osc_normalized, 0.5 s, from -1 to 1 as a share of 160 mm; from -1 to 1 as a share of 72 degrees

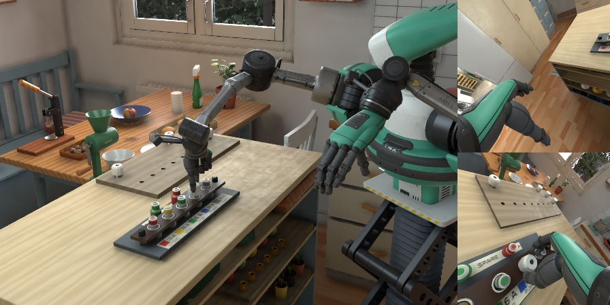R 502 -371 86, -1 0 -100, -48 -88 0, 44, tips 15 17 124, 24 76 126, 6 76 125, -10 41 66, -21 40 59. L 443 171 298, 0 0 -100, -100 0 0, 96, tips 15 12 123, 21 -106 124, 4 -106 125, -13 -107 122, -28 -104 102. Base. Camera 1123 884 747, -47 -80 -38, -86 52 -2

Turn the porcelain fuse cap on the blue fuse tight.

[0.003, 0.007, -0.018, 0.008, 0.001, 0.784, 0.09, 0.000, 0.000, 0.000, 0.000, 0.000, 0.000, 0.000, 0.000, 0.000, 0.000, 0.000, 0.000, 0.000, 0.000, 0.000, 0.000, 0.000, 0.000, 0.000, 0.000, 0.000, -1.00, 0.000, 0.000, 0.000, 0.000, 0.000, 0.000, 0.000, 0.000, 0.000, 0.000, 0.000, 0.000, 0.000, 0.000, 0.000, 0.000, 0.000, 0.000]
